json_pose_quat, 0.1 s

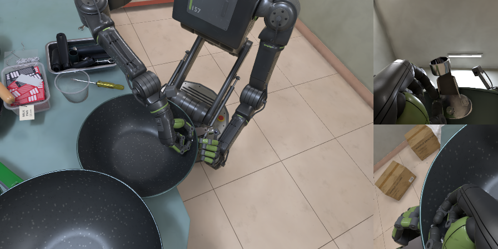R 468 172 82, -43 74 -52, 89 25 -38, 0, tips 18 34 106, 19 55 107, 7 44 67, -10 42 59, -22 41 54. L 467 173 87, 47 -74 48, -6 -57 -82, 1, tips 18 -34 106, 19 -56 108, 7 -45 64, -10 -43 57, -22 -41 52. Camera 849 244 750, -53 -15 -83, -48 86 16
{"right": {"position": [0.468, 0.172, 0.082], "rotation": [0.471, -0.594, -0.637, -0.142], "gripper": 0.000, "thumb": [0.018, 0.034, 0.106], "index": [0.019, 0.055, 0.107], "middle": [0.007, 0.044, 0.067], "ring": [-0.010, 0.042, 0.059], "little": [-0.022, 0.041, 0.054]}, "left": {"position": [0.467, 0.173, 0.087], "rotation": [0.087, -0.226, 0.456, -0.856], "gripper": 0.001, "thumb": [0.018, -0.034, 0.106], "index": [0.019, -0.056, 0.108], "middle": [0.007, -0.045, 0.064], "ring": [-0.010, -0.043, 0.057], "little": [-0.022, -0.041, 0.052]}}

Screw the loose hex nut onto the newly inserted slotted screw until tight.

{"right": {"thumb": [0.017, 0.038, 0.105], "index": [0.019, 0.053, 0.106], "ring": [-0.010, 0.041, 0.059], "little": [-0.021, 0.041, 0.054]}, "left": {"position": [0.468, 0.172, 0.086], "rotation": [0.086, -0.226, 0.456, -0.856], "gripper": 0.000, "thumb": [0.018, -0.037, 0.105], "index": [0.019, -0.054, 0.108], "middle": [0.007, -0.044, 0.066], "ring": [-0.010, -0.043, 0.059], "little": [-0.021, -0.041, 0.053]}}
